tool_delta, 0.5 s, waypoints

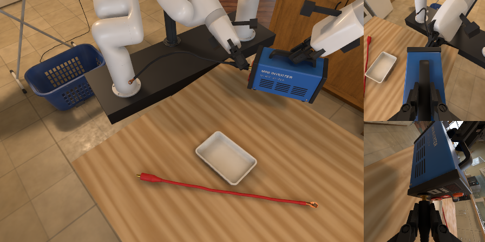R 168 529 628, 46 46 -76, -26 -75 -61, 20. L 303 432 539, -55 80 23, 38 0 92, 20. Camera 1492, -4 80 59, 100 5 0

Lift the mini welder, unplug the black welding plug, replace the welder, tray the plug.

R492500491500500500480 L502500498500500500481
